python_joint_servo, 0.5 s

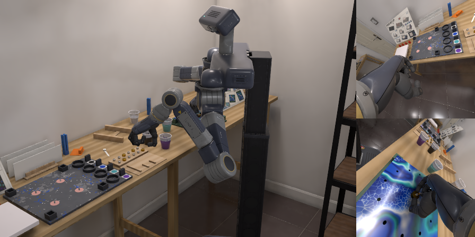R joints 53 75 103 60 -78 -108 -172, 182 -574 42, 0 0 -100, 55 83 0, 10, tips 17 29 106, 18 63 107, 7 44 71, -10 41 62, -21 39 56. L joints 98 56 -47 127 74 -105 7, 322 379 274, 0 0 -100, -100 0 0, 15, tips 17 -26 107, 17 -68 108, 6 -44 74, -10 -40 66, -21 -39 60. Torso joints 620. Base. Camera 24 1741 934, 11 -92 -36, -99 -12 0
right.servo_j([0.919, 1.302, 1.806, 1.047, -1.360, -1.881, -3.006])
right.gripper.move(0.010)
right.move_thumb(0.017, 0.029, 0.106)
right.move_index(0.018, 0.063, 0.107)
right.move_middle(0.007, 0.044, 0.071)
right.move_ring(-0.010, 0.041, 0.062)
right.move_little(-0.021, 0.039, 0.056)
left.servo_j([1.712, 0.984, -0.816, 2.215, 1.293, -1.839, 0.121])
left.gripper.move(0.015)
left.move_thumb(0.017, -0.026, 0.107)
left.move_index(0.017, -0.068, 0.108)
left.move_middle(0.006, -0.044, 0.074)
left.move_ring(-0.010, -0.040, 0.066)
left.move_little(-0.021, -0.039, 0.060)
torso.move(0.620)
base.move(0.000, 0.000, 0.000)

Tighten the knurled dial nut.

right.servo_j([0.898, 1.404, 2.009, 1.427, -1.081, -1.653, -2.559])
right.gripper.move(0.000)
right.move_thumb(0.017, 0.035, 0.104)
right.move_index(0.019, 0.056, 0.105)
right.move_middle(0.007, 0.044, 0.066)
right.move_ring(-0.010, 0.041, 0.057)
right.move_little(-0.021, 0.040, 0.052)
left.servo_j([1.709, 0.986, -0.817, 2.213, 1.292, -1.838, 0.123])
left.move_middle(0.006, -0.044, 0.073)
